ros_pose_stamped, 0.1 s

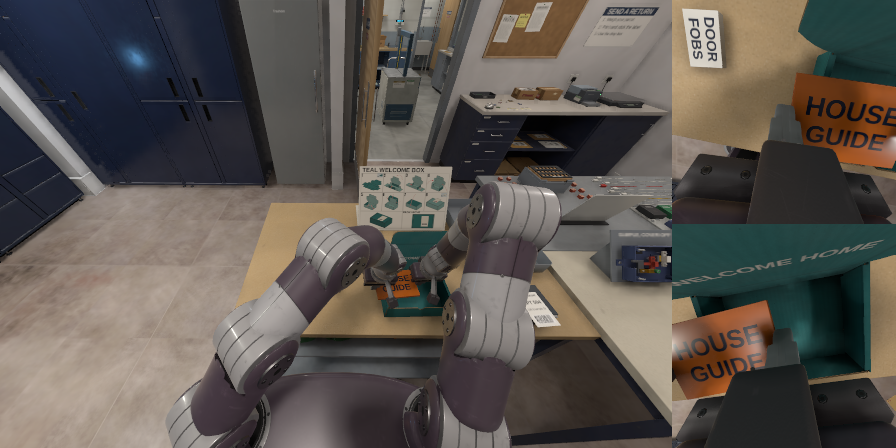R 445 -275 971, 29 -1 -96, 3 -100 3, 0. L 429 -122 969, 25 5 -97, 5 -100 -4, 0. Base. Camera 25 1 1643, 72 1 -69, 1 -100 0
right_pose: {position: {x: 0.4449, y: -0.2754, z: 0.9712}, orientation: {x: 0.989, y: 0.019, z: 0.145, w: 0.010}}
right_gripper: {position: 0.0000}
left_pose: {position: {x: 0.4286, y: -0.1220, z: 0.9689}, orientation: {x: -0.991, y: -0.024, z: -0.129, w: 0.022}}
left_gripper: {position: 0.0000}
base: {forward: 0.0000, left: 0.0000, turn_left: 0.000}

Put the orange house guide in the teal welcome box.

right_pose: {position: {x: 0.4428, y: -0.3346, z: 0.9689}, orientation: {x: 0.991, y: 0.022, z: 0.136, w: 0.000}}
left_pose: {position: {x: 0.4321, y: -0.1874, z: 0.9696}, orientation: {x: -0.991, y: -0.018, z: -0.133, w: 0.000}}
left_gripper: {position: 0.0002}
base: {forward: 0.0000, left: 0.0001, turn_left: 0.000}
